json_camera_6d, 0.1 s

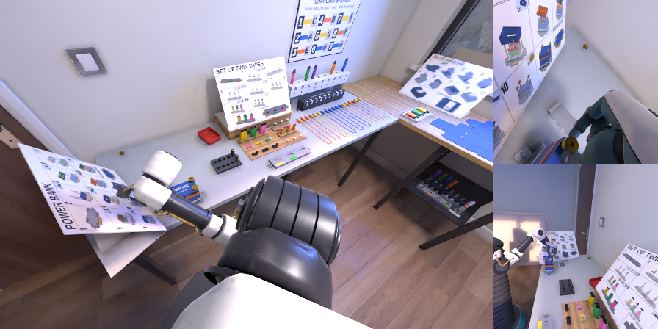R -302 88 642, -3 66 75, -70 -55 45, 7, tips 15 30 125, 16 60 125, 7 45 71, -10 42 63, -22 40 57. Base. Head -69 47. Camera 647, 3 -67 -74
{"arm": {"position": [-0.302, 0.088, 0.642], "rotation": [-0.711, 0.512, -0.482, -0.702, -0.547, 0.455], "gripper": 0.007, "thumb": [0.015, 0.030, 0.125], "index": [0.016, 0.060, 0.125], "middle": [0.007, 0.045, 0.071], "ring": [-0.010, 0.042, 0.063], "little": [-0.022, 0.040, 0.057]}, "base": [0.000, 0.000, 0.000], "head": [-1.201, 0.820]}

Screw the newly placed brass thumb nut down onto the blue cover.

{"arm": {"position": [-0.302, 0.088, 0.642], "rotation": [-0.712, 0.512, -0.481, -0.702, -0.548, 0.455], "gripper": 0.012, "thumb": [0.016, 0.026, 0.124], "index": [0.014, 0.066, 0.125], "middle": [0.007, 0.044, 0.070], "ring": [-0.010, 0.042, 0.063], "little": [-0.022, 0.040, 0.057]}, "base": [0.000, 0.000, 0.000], "head": [-1.201, 0.820]}
